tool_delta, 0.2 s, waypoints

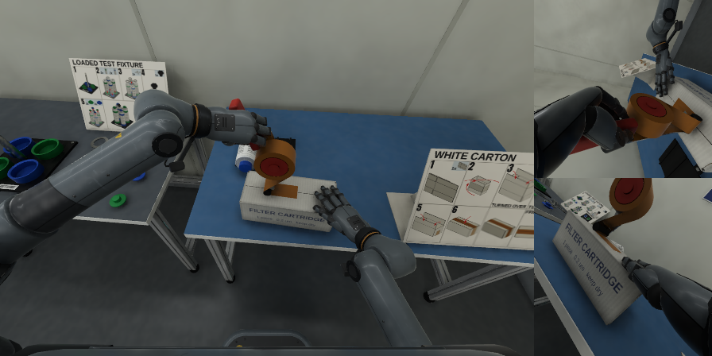R 195 630 323, -13 92 37, -32 -39 86, 28, tips 59 103 74, 33 143 96, 6 153 101, -22 145 96. L -33 376 415, 30 76 58, -95 25 17, 16, tips 19 -30 123, 25 -63 124, 6 -62 122, -14 -59 121. Base. Head 0 52. Camera 1468, 0 78 62, 100 0 0

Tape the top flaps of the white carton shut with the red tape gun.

R500489510507500499485t499500500i499489511m500486514r500497504 L491549491499501501486t504465484i498525489m500506498r500501499 B500500500 E500501
